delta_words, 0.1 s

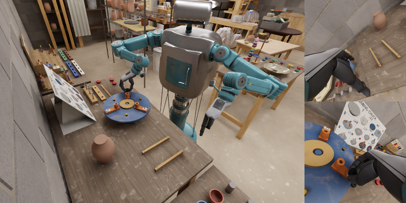R -152 585 887, 0 100 -1, -100 0 -4, 22, tips 16 27 124, 24 63 126, 6 65 126. L 262 494 474, 0 100 1, 65 -1 76, 72, tips 15 12 123, 16 -106 124, 6 -44 74. Base. Camera 706, 2 61 79, 100 -3 0

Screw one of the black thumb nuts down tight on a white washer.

R away 2 tipaway 1 cw 13 close 15t501512497i498490497m500492497 L right 0 tipaway 0 close 1t500499501i500501500m500500501 B500500500
